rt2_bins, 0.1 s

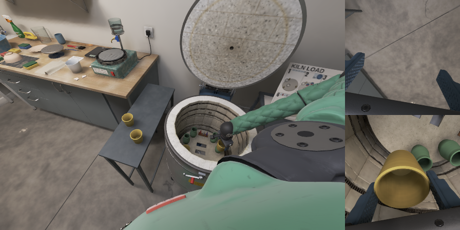R 328 -567 419, -4 -17 -98, 97 -22 0, 71. L 592 692 1053, 0 0 -100, 0 100 0, 110. Base. Head -30 50. Camera 124 -38 1267, 55 -32 -77, -50 -87 0

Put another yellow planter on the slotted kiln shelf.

0 125 128 109 128 128 126 103 128 128 128 128 128 128 0 128 128 128 128 128
